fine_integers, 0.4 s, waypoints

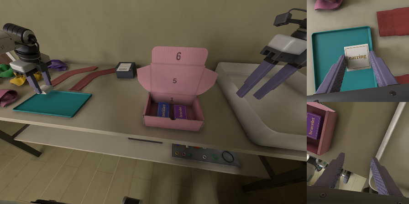R 482 -274 162, -1 17 -99, 20 -96 -17, 60. L 522 658 63, -1 37 -93, 100 4 1, 53. Base. Head 9 43. Camera 152 12 389, 72 11 -68, 15 -99 0
48226,-27428,16164,-29556,-3023,-156,6047,52234,65808,6307,-19742,-20503,-3888,5339,0,0,0,1508,7518

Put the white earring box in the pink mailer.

48222,-27432,16162,-29557,-3023,-155,6047,50271,52004,11060,-24142,-16018,-4675,4845,-1,4,3,1497,7519
